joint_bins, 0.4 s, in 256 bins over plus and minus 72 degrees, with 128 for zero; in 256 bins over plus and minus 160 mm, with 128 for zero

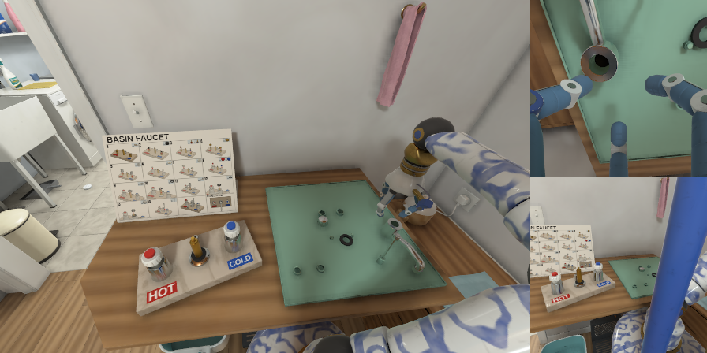R joints 97 47 92 91 -47 91 -55, 389 -298 108, 0 0 -100, 64 77 0, 57, tips 0 -36 147, 32 18 147, -32 19 147. Torso joints 374. Base. Camera 25 139 571, 77 -11 -62, -14 -99 0

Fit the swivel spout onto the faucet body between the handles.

134 131 127 130 126 126 122 103 128 128 128 128 128 128 128 128 128 128 128 128 128
